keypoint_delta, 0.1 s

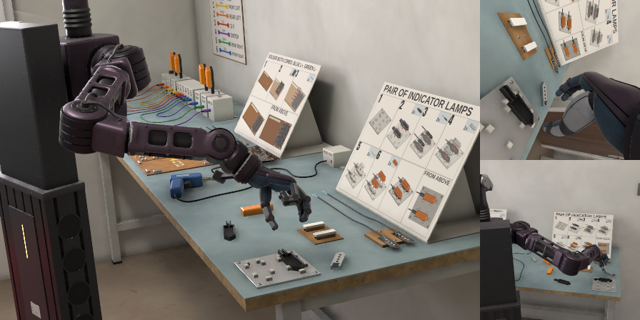R 58 520 1425, 24 87 -43, 92 -7 38, 49, tips 13 8 105, 20 70 106, 5 70 105, -9 34 55, -18 34 49. Base. Camera 615, -2 26 96, 100 7 0

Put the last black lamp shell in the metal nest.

R499499499501498500500500501t500500500i500500500m500500500l501500501 B500500500
